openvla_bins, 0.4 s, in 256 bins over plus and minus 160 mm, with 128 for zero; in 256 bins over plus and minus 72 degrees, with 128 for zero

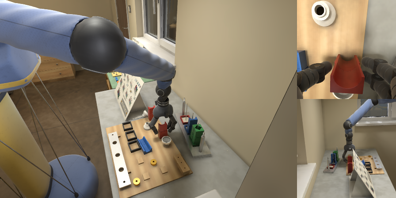R 81 176 947, 3 84 54, 94 -21 27, 56, tips 0 -40 176, 15 39 178, -15 39 178. Base. Camera 1471, -4 -84 -54

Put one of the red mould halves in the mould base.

128 128 128 128 128 128 79 128 132 128 128 125 128 128 125 128 128 128 128
